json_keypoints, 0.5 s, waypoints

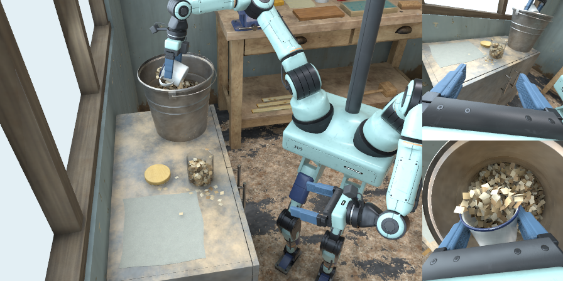R 190 -579 1053, 22 -6 -97, -91 -38 -18, 81. L 401 53 960, 3 -98 -21, -100 -3 0, 94. Camera 1086 274 1748, -61 -47 -64, -59 81 -3
{"right": {"points": [163.3, -571.2, 1169.3, 236.3, -559.9, 1062.0, 144.3, -598.1, 1043.3]}, "left": {"points": [397.1, 170.6, 984.7, 344.3, 51.3, 959.4, 458.3, 55.3, 959.9]}}

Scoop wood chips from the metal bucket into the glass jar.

{"right": {"points": [160.7, -563.7, 1187.1, 229.4, -554.5, 1079.0, 146.6, -589.1, 1062.0]}, "left": {"points": [396.9, 169.9, 985.2, 344.0, 50.7, 959.9, 457.9, 54.5, 960.5]}}
